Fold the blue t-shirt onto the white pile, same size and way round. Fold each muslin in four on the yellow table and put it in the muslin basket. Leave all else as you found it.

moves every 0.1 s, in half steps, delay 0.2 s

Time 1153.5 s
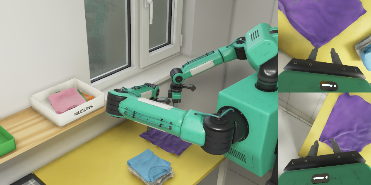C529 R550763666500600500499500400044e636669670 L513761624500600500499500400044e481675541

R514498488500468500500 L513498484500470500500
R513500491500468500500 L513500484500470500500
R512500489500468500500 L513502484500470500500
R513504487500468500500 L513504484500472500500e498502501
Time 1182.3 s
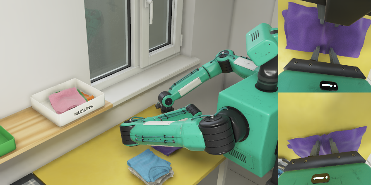C529 R542782630513598485574500567030e613685662 L556781613486598516574500567030e493714546

hold
R503506498499500498497 L499502498500500500497
hold
R503506501500500500497 L499502498500500500497
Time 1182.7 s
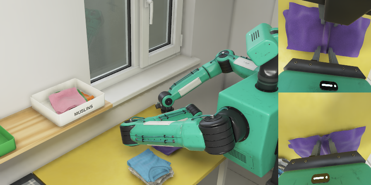C529 R542782630513598485574500567025e613685662 L556781613486598516574500567024e493714546

Re496500498
R503506498500500500497 L502502499500500500497
hold
R502506499500500500497 L501502497498500501497
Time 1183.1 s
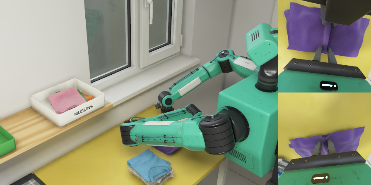C529 R542782630514598485574500567019e613684661 L556781613486598516574500567018e493714546

hold
R503506498500500500497 L502502499500500500497
hold
R503506501499500498497 L501502497500500500497
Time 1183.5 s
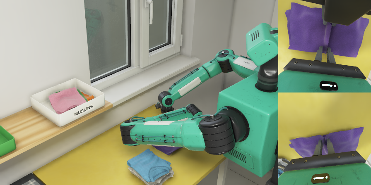C529 R542782630513598485574500567014e613684661 L556781613486598515574500567013e494714546

hold
R503506498500500500497 L500502500500500500497
hold
L502502499500500500497
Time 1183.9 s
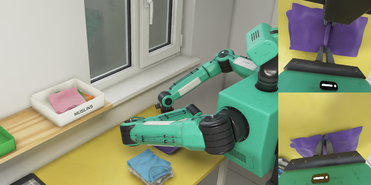C529 R542782630514598484574500567010e613684661 L556781613486598515574500567006e494714546

hold
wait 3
L501502497500500500508
hold
hold
